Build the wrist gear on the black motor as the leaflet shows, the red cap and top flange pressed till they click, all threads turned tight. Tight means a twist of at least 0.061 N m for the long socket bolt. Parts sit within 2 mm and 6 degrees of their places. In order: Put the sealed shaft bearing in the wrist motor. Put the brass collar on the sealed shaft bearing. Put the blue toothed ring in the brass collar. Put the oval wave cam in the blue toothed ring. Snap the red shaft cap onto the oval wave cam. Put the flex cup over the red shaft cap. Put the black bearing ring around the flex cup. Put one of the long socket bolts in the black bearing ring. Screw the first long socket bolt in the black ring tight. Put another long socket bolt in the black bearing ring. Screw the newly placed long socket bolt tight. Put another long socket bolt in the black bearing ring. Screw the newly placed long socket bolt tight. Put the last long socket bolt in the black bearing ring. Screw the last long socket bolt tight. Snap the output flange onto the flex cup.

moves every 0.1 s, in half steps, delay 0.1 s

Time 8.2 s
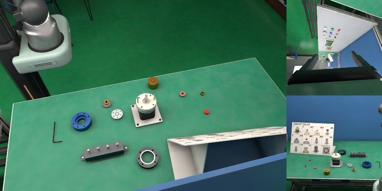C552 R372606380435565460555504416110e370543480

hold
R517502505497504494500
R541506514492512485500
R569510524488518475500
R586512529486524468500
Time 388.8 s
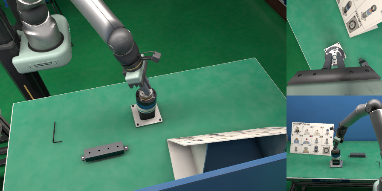C552 R504665385535593495486500401015e424558431

R499500501
R496478502
R490456507
R482444513500500500540
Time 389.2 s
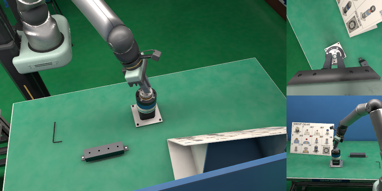C552 R504662386535594495486500401015e423558432

R471438522500500500540
R464434526500500500540
R470442524500500500540
R481462515501500501530
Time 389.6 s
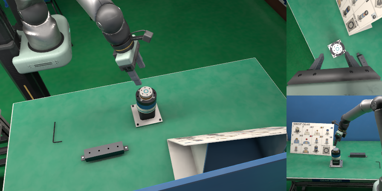C552 R497648391535594495486500401085e414551440

R490480507
hold
hold
hold
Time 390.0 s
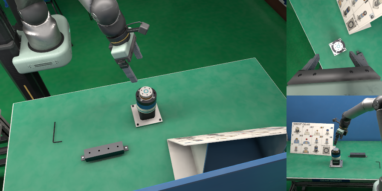C552 R495644392534594496486501401100e411548444

hold
hold
hold
hold
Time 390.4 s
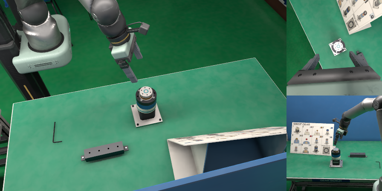C552 R495644392534594496486501401100e411548444

hold
hold
hold
hold
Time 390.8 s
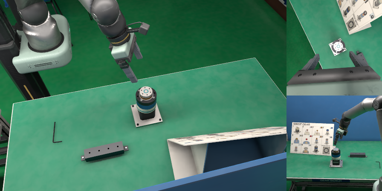C552 R495644392534594496486501401100e411548444

done
